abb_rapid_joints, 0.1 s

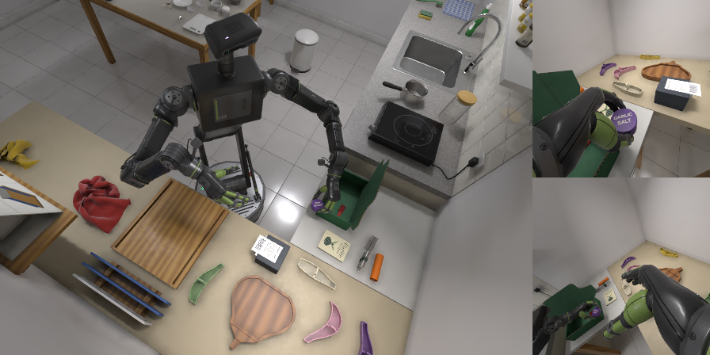R joints 63 43 -26 112 -102 74 -99, 494 -104 454, 0 88 -48, 99 -5 -9, 96, tips 15 -12 123, 21 106 124, 4 106 125, -13 107 122, -28 104 102. L joints 30 55 -32 97 73 -43 24, 547 247 142, 10 -53 -84, -99 6 -15, 45, tips 15 -16 124, 24 -76 125, 6 -75 125, -10 -43 56, -22 -42 51. Torso joints 461. Base. Camera 899 -253 1240, -44 26 -86, 37 92 9
T_ROB_R: MoveAbsJ [63.3,43.1,-25.8,112.5,-101.6,74.4,-98.6], vmax, fine, tool0;
T_ROB_R: g_MoveTo 96.0;
T_ROB_R: Set_thumb [14.9,-11.9,123.1];
T_ROB_R: Set_index [21.1,105.6,124.2];
T_ROB_R: Set_middle [3.9,106.2,125.3];
T_ROB_R: Set_ring [-12.6,106.7,121.6];
T_ROB_R: Set_little [-28.1,104.4,102.2];
T_ROB_L: MoveAbsJ [30.0,54.9,-32.2,97.2,72.9,-42.7,24.4], vmax, fine, tool0;
T_ROB_L: g_MoveTo 44.8;
T_ROB_L: Set_thumb [14.8,-15.7,124.3];
T_ROB_L: Set_index [23.7,-76.1,125.4];
T_ROB_L: Set_middle [6.4,-75.0,124.9];
T_ROB_L: Set_ring [-9.9,-42.8,56.0];
T_ROB_L: Set_little [-21.7,-41.8,50.8];
Set_torso [460.9];
Set_base [0.0,0.0,0.0];

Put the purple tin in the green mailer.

T_ROB_L: MoveAbsJ [26.9,58.6,-29.1,91.6,83.4,-40.8,13.4], vmax, fine, tool0;
T_ROB_L: g_MoveTo 29.9;
T_ROB_L: Set_thumb [17.8,-50.1,114.4];
T_ROB_L: Set_index [22.3,-56.7,120.5];
T_ROB_L: Set_middle [6.0,-58.2,119.2];
T_ROB_L: Set_ring [-10.0,-43.1,55.8];
T_ROB_L: Set_little [-21.3,-41.8,50.7];
